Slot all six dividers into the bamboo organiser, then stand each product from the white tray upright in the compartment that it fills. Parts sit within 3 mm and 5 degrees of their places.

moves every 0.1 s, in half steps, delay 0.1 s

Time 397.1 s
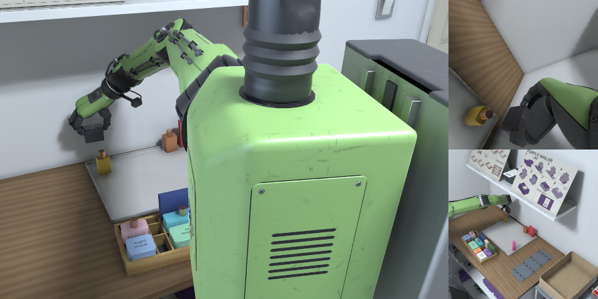C529 R408630518479589540411500454050t517512625i520577625m504577625r490540566e480555463

hold
hold
B496500501
B486500502
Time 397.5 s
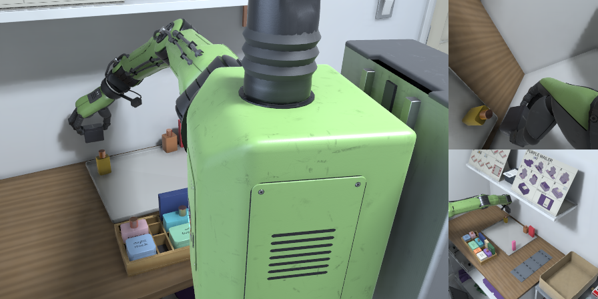C529 R408629518479589540411500454050t517512625i520577625m504577625r490540566e480555463

B474500503
B463500504
R508496500 B454500505
B445500507
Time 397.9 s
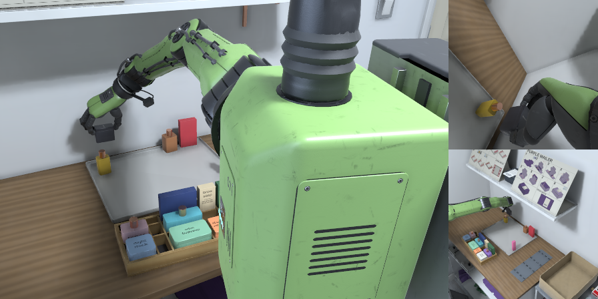C529 R418630519479589540412500453050t517512625i520577625m504577625r490540566e489555464

B439499508
B435499508
B433500507
B432500506
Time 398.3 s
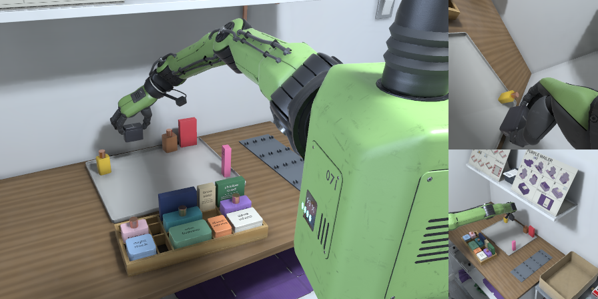C529 R440630521478589540413500451050t517512625i520577625m504577625r490540566e511555468

B434500508
B438499508
B445500507
B453500505
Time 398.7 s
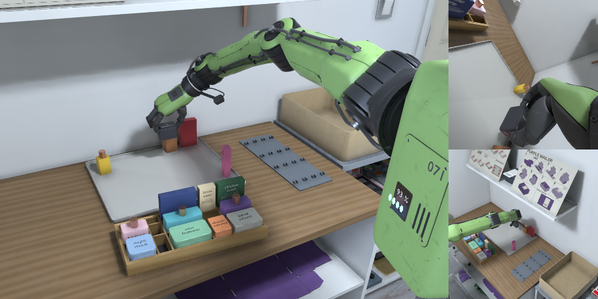C529 R463629524477589539414500449050t517512625i520577625m504577625r490540566e536555473

B462500504
B472500504
B484500502
hold
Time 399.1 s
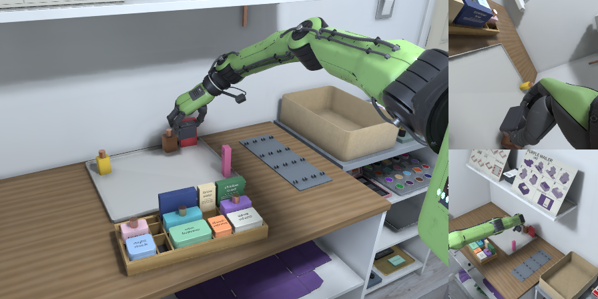C529 R476629527476589539414500448050t517512625i520577625m504577625r490540566e551555476

hold
hold
hold
hold
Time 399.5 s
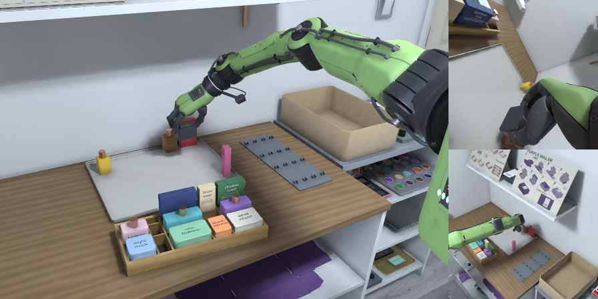C529 R475630526477589539414500448050t517512625i520577625m504577625r490540566e552555476

hold
hold
hold
R490492482498490500500
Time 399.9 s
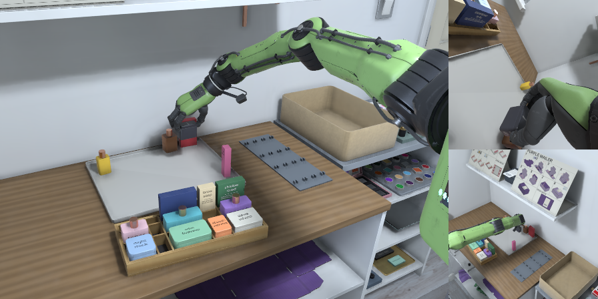C529 R476630527477589539414500448050t517512625i520577625m504577625r490540566e552555476

R480484461498478498500
R467474433496464499500
R460470410494454499500
R458468392494448499500
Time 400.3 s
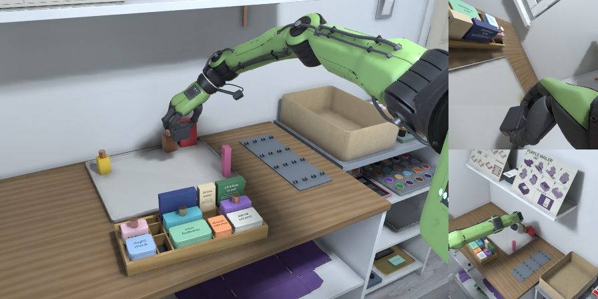C529 R471626516470590532426499433050t517512625i520577625m504577625r490540566e550553475

R465470383492444500500
R474474377492444502500
R482478375492444502500
R489484372492446502500
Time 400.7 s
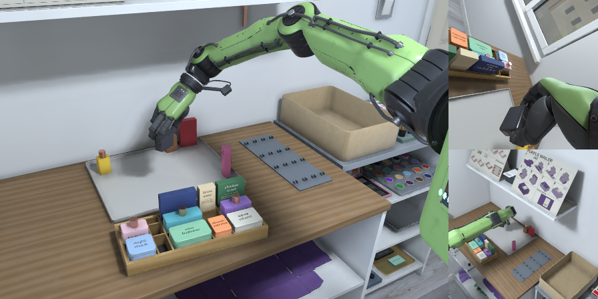C529 R464620491461591513458495409050t517512625i520577625m504577625r490540566e545547473

R495488371493448504500
R503494371494450503500
R509498372496450503500
R515504371501450504500
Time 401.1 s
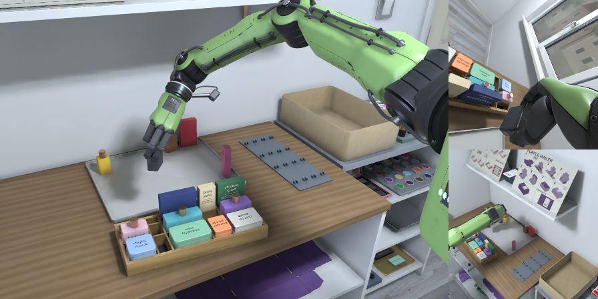C529 R463618463458591494495491401050t517512625i520577625m504577625r490540566e540541470

R522510373503450506500
R528516380507452505500
R528518395509456504500
R525514420507466505500
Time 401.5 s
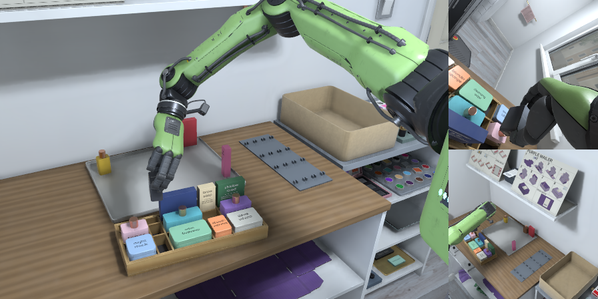C529 R468621436459590483530496405050t517512625i520577625m504577625r490540566e534535466

R521510449505478503500
R512506477
R505502493
R502498500500500500500
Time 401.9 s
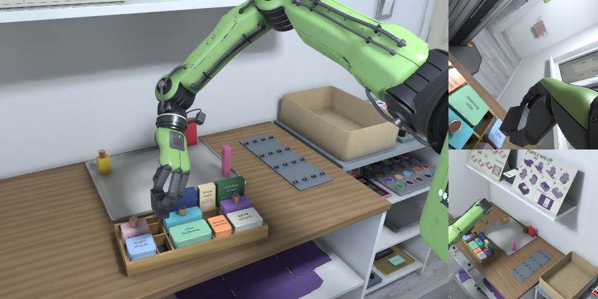C529 R472623427460589480543499410050t517512625i520577625m504577625r490540566e530531461

R500498500
R500500500500500500500
R500508500e500510500
R500524500e500526500
R500540500e500540500
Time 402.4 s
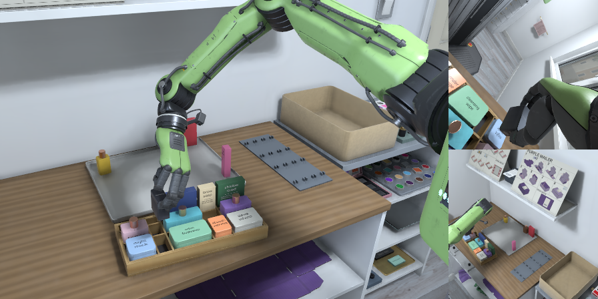C529 R472624427460589480543499410050t517512625i520577625m504577625r490540566e530531462

R498552500e500546500
R498558500e500548500
R500554500e500548500
R498546498e500546500
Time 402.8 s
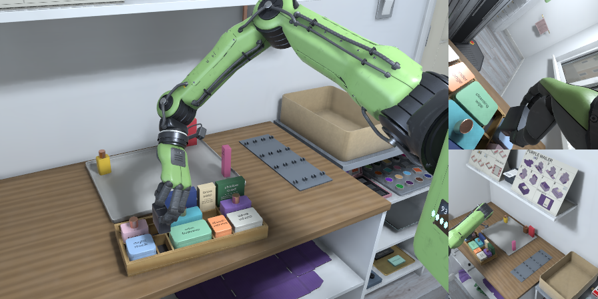C529 R472634427460589481543500410050t517512625i520577625m504577625r490540566e530541462

R498540498e500544500
R498530498e500538500
hold
hold
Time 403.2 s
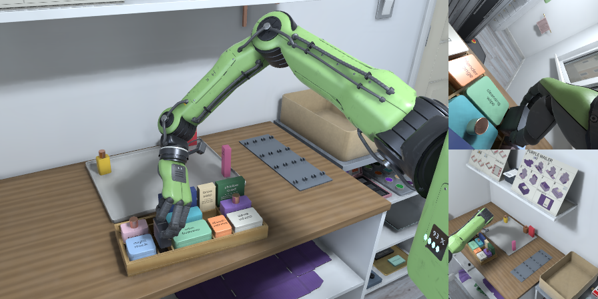C529 R472643427460590480543499410050t517512625i520577625m504577625r490540566e530550462

hold
hold
R500502500
hold
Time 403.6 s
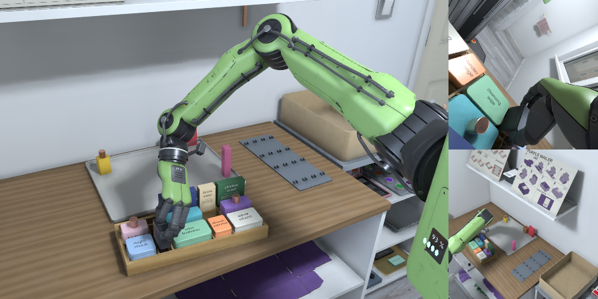C529 R472643427460589480543499410050t517512625i520577625m504577625r490540566e530551462

R500504500
R500506500502500502500
hold
R500500500
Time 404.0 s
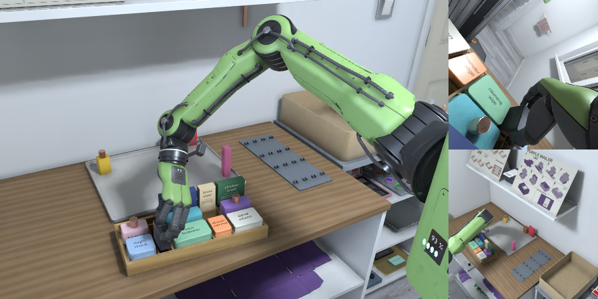C529 R472644427460589480543500410050t517512625i520577625m504577625r490540566e530551461

hold
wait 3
R500500502
hold
hold
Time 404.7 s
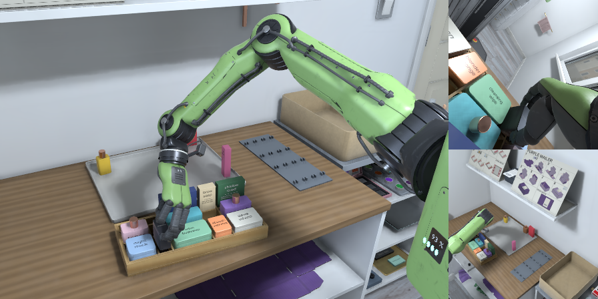C529 R471644427460589481543500410050t517512625i520577625m504577625r490540566e530551461

hold
R502502498
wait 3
R500502498
R500508498e498508498
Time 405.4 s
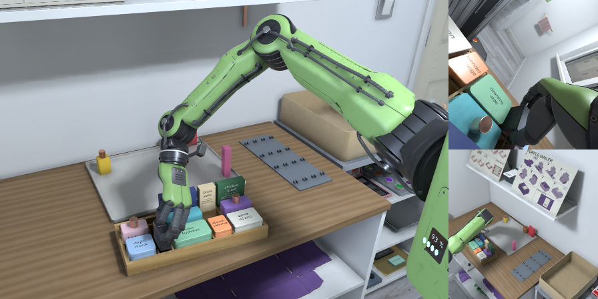C529 R472644427460589481543500410050t517512625i520577625m504577625r490540566e530551462

R500514500e498514498
Re498512498
hold
hold
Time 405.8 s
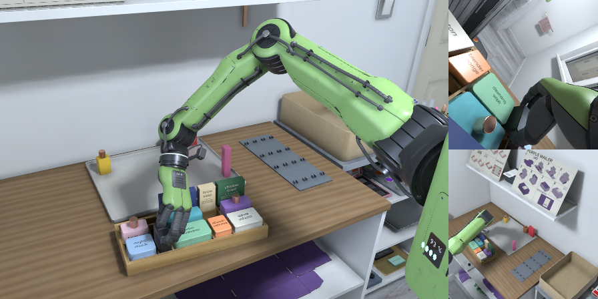C529 R472646427460589481543500410050t517512625i520577625m504577625r490540566e530553461

hold
hold
hold
R500508500e498508498
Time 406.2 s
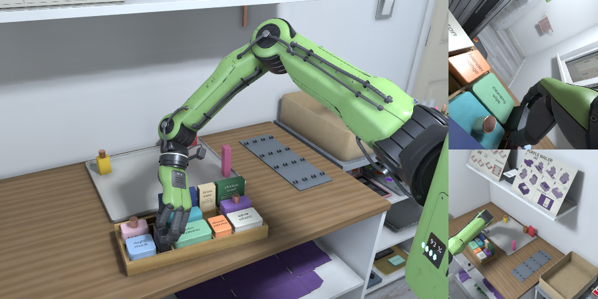C529 R472646427460589481543500410050t517512625i520577625m504577625r490540566e530553461

R500520500e498520498
R500530498e498530498
R500526498e498526498
R500512500e498514498
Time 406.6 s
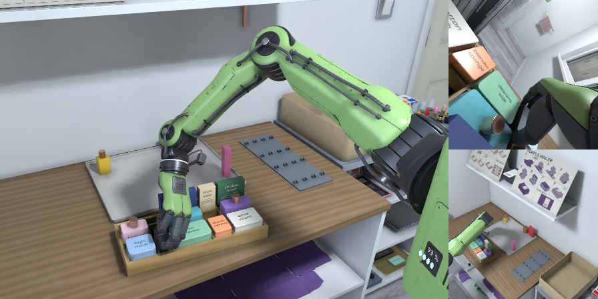C529 R472651427460589481543500410050t517512625i520577625m504577625r490540566e530557461

Ri501502501m501502501
R498504500i502501500
Rm501502501
Ri502501501
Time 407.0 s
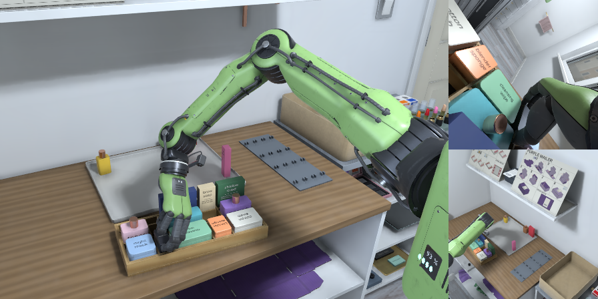C529 R471651427459589481543500410051t517513624i521578625m504579626r490540566e530558461

Rt499495500i501506500m501506500
Rt498491499
Rt498489499i500507500m500505500
Rt499494500
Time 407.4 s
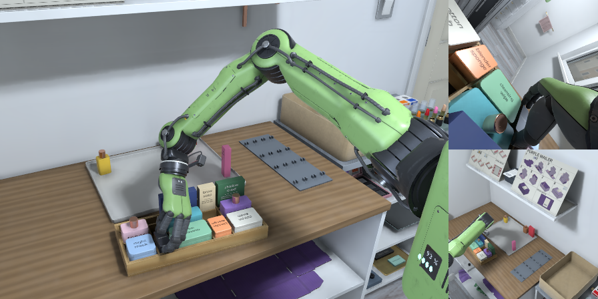C529 R471651427459589481543500410059t515508624i521580625m505584626r490540566e530558462

Rt500501500i499507500m499500500
Rt501505501i500507500
Rt501505500i500503500
Rt500504500i501500500
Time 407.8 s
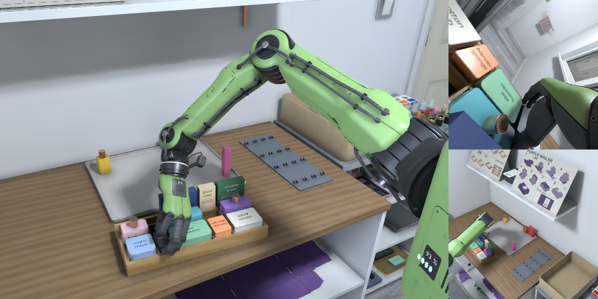C529 R472652427459589481543500410064t515507624i520587625m504585626r490540566e530558462

Rm500501500
Ri500498500
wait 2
R500496500
R500488500e498488498
R500474500e498474498
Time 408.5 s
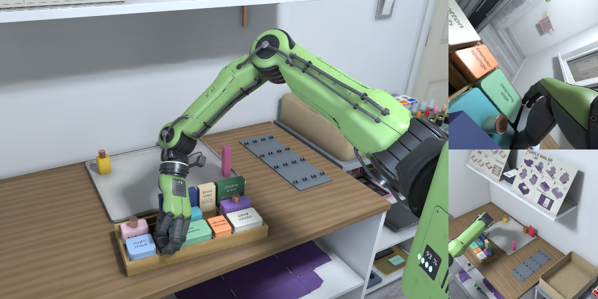C529 R471651427460589481543500410061t515509624i521586625m504586626r490540566e530558461

R502462500e498460498
R502450500e500454498
R502442500e500450498
R502444500e500452498
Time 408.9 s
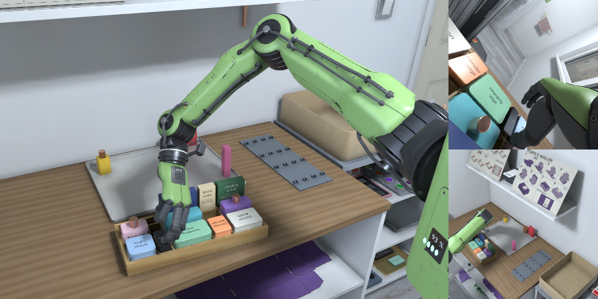C529 R471642427460589480544500410061t515509624i521586625m504586626r490540566e529551461

R502448500502500500500e500452498
R502454500e498454498
R502452500e500454500
R504452499e500454500
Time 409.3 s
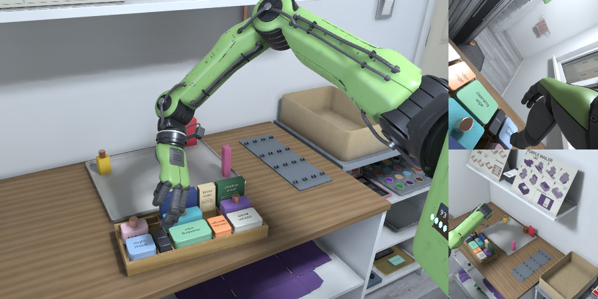C529 R471632427460590480544500410061t515509624i521586625m504586626r490540566e529540461

R502452500e500456500
R502454500e500456500
R502454500e500456500
R502454500e500456500
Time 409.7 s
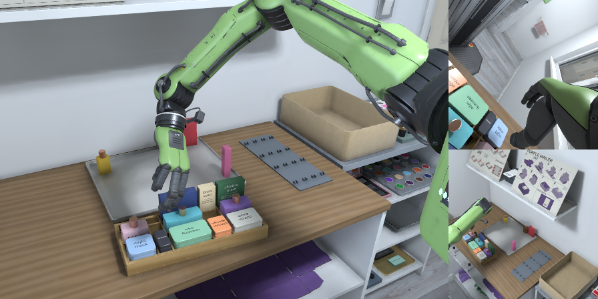C529 R471622427460590480544500410061t515509624i521586625m504586626r490540566e529530461

R502460500e500458502
R502472500e500466502
R502488500e500484502
hold
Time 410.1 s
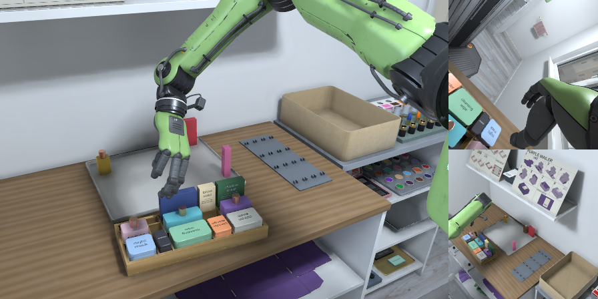C529 R472614427460590481544500410061t515509624i521586625m504586626r490540566e529521461

hold
hold
hold
hold
B506500496
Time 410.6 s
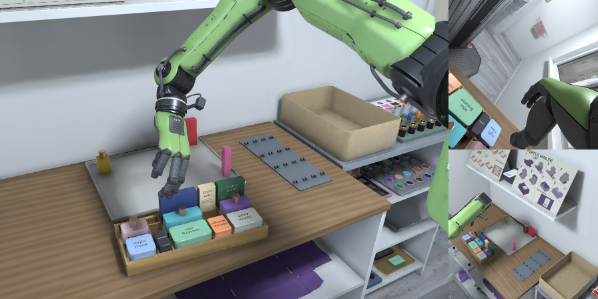C529 R472614427460590481544500410061t515509624i521586625m504586626r490540566e529521461

B517500489
B531499478
R492504500 B543499469
R494504501 B553498463
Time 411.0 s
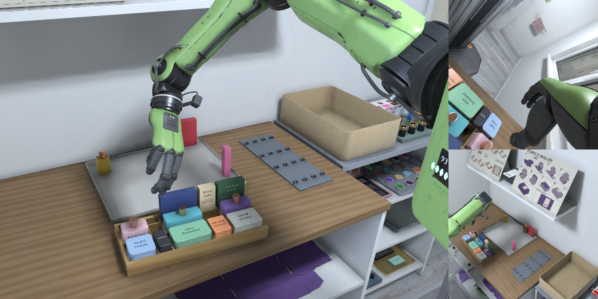C529 R467614431459590483540501408061t515509624i521586625m504586626r490540566e526521462

B560498459
B563497456
B562497458
B557498461
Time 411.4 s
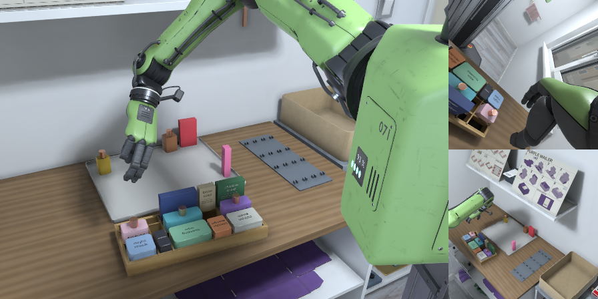C529 R451614443457590488528500404061t515509624i521586625m504586626r490540566e515521466

B549498468
B538499474
B525499483
R504496497 B511500493
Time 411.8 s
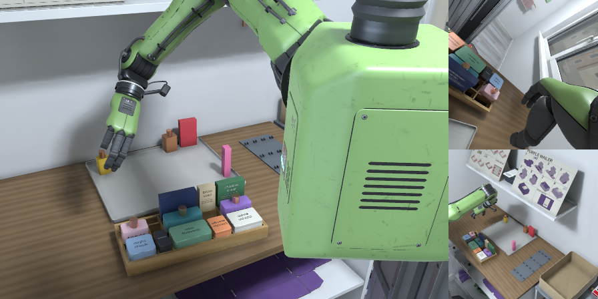C529 R440615453457590492519500402061t515509624i521586625m504586626r490540566e506521471

hold
hold
R502498500
hold
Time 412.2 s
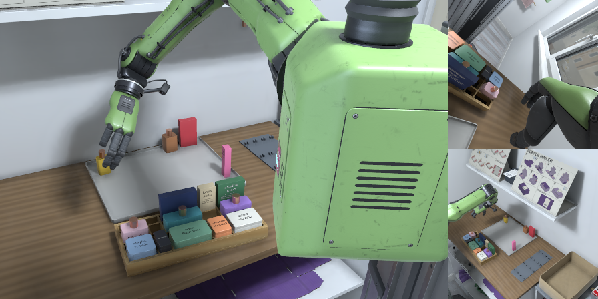C529 R440614454456590492519500402061t515509624i521586625m504586626r490540566e504521472

hold
hold
hold
R498496509498510500500t500497500i503502500m502502499
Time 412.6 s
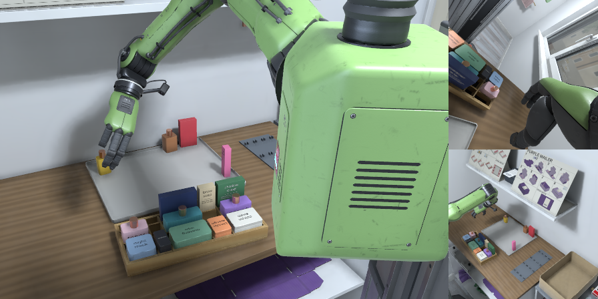C529 R440614454457590492519500402061t515509624i521586625m504586626r490540566e504521472

R492494522494520501500
R491490538490534500500m502501500
R491490547485546499500
R495496548481552496500
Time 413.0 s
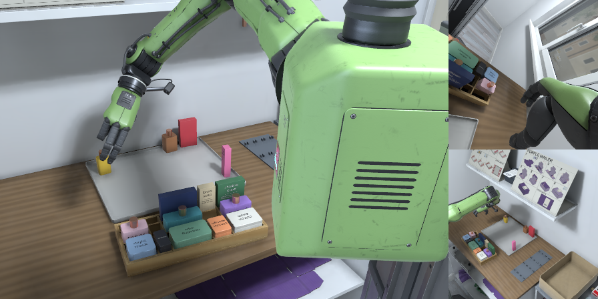C529 R438613460456589495500495400065t515507624i524587625m506587625r490540566e509523474

R502504540476552492500
R508516531473552487500
R512528522472550483500
R515536513474550481500
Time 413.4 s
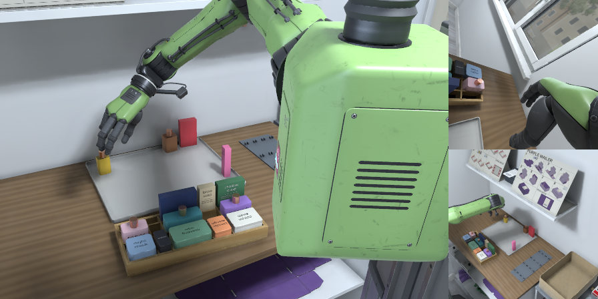C529 R439615468461592495462479410066t515507624i524587625m507587625r490540566e519531478

R514542509476550480500
R509542515480552481500
R501538524485554487500
R491530538491556494500
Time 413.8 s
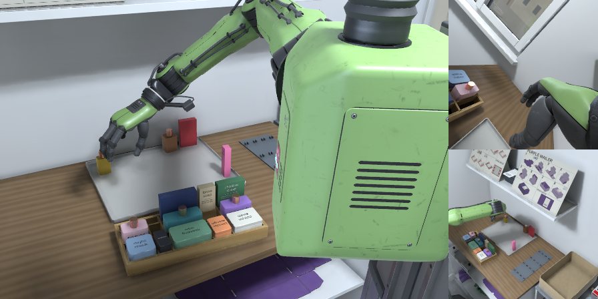C529 R442624471472596492429474435066t515507624i524587625m507587625r490540566e525539480

R483522550496558499500
R479514561498560502500
R479506569501558506500
R480498575502558512500
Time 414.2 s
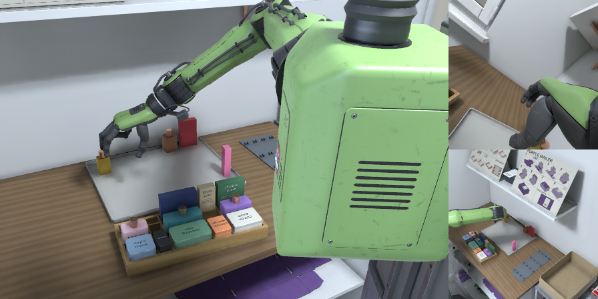C529 R438628483471596501408472471066t515507624i524587625m507587625r490540566e530545480

R483492581505558513500
R488488584505558513500
R494484585503558514500
R500484584501558516500
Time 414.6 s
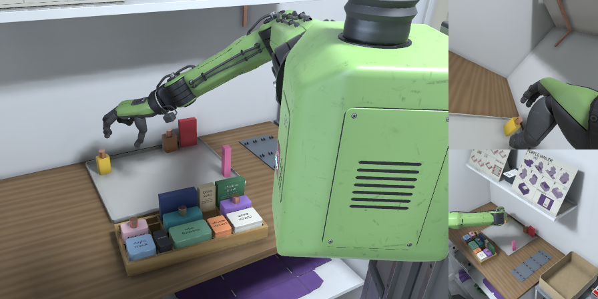C529 R435626501466593516407464511066t515507624i524587625m507587625r490540566e535551480

R506482582503558516500
R514482581501558516500
R519484578501558516500
R524486573499558516500
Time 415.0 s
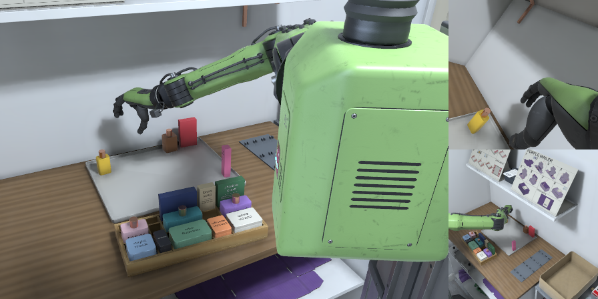C529 R437622519466589531425454547066t515507624i524587625m507587625r490540566e537559479

R528490568497556517500
R531492563495556515500
R534496557493558516500
R536498548492558514500
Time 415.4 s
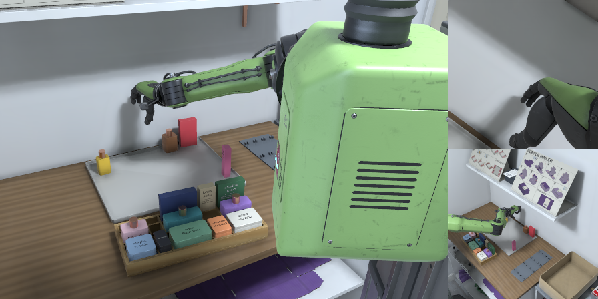C529 R443621533471586541456450575066t515507624i524587625m507587625r490540566e537569476

R539500541491556514500
R541502535489556514500
R542506526487556515500
R540510519485556515500
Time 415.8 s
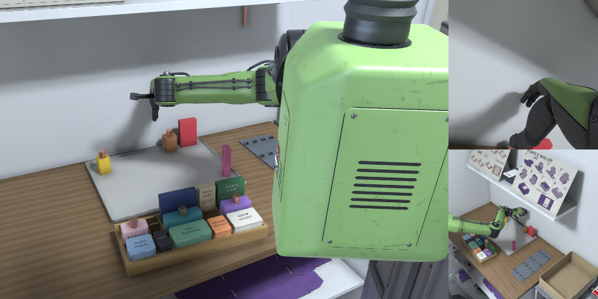C529 R451622542479587544496454589066t515507624i524587625m507587625r490540566e532578473

R537514513485556515500
R534516508485554515500
R531516504483554518500
R528514507485554519500
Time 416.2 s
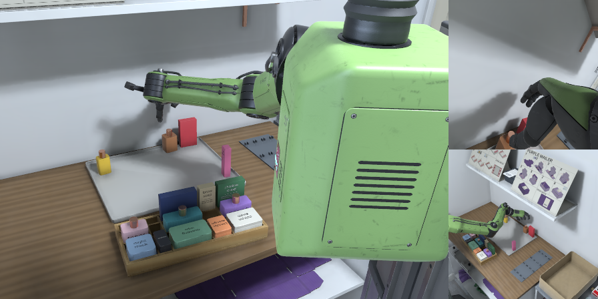C529 R459625544486591540537467587066t515507624i524587625m507587625r490540566e524583469

R527512511486552523500
R531510521491552526500
R535506532495550527500
R541500543500546529500
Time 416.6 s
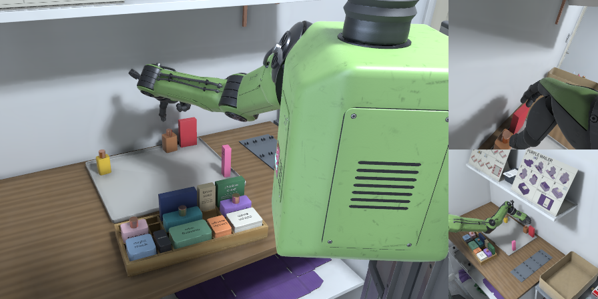C529 R465628548485592537572485568066t515507624i524587625m507587625r490540566e513583467

R544496548505542527500
R539496541507530523500
R528496527505520515500
R515498513504510507500
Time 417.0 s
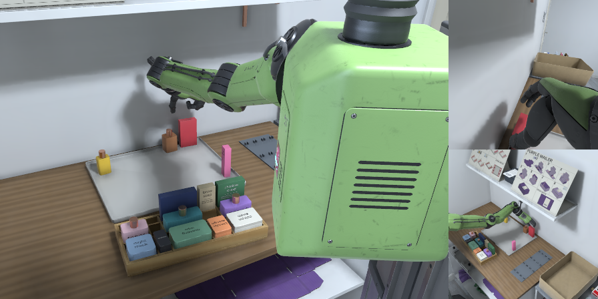C529 R472628557479587544589499546066t515507624i524587625m507587625r490540566e507578467

hold
hold
hold
R498494498502502502500
R497490496502504502500
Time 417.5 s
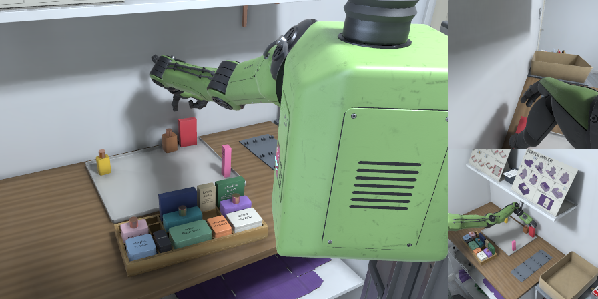C529 R474628558478587545590500543066t515507624i524587625m507587625r490540566e507577468

hold
R500496498
hold
hold
